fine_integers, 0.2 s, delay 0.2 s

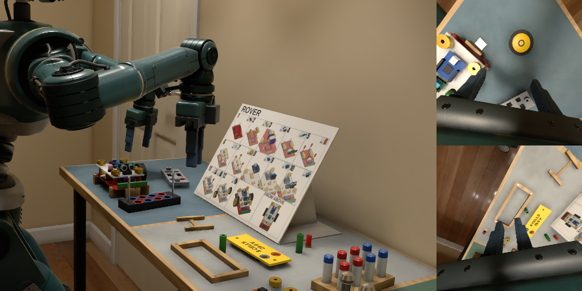R 281 -424 216, 0 -1 -100, 71 71 0, 21. L 412 230 102, -9 12 -99, 84 55 0, 82. Base. Camera -215 -1394 471, 48 85 -20, 87 -48 5
28127,-42428,21558,12030,28974,-64,2084,41191,23028,10250,-14297,-26441,-1012,8216,0,0,0

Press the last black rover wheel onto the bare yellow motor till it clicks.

28110,-42404,21545,12028,28973,-61,2084,40030,26186,10341,-4522,-26876,-906,8216,2,1,1
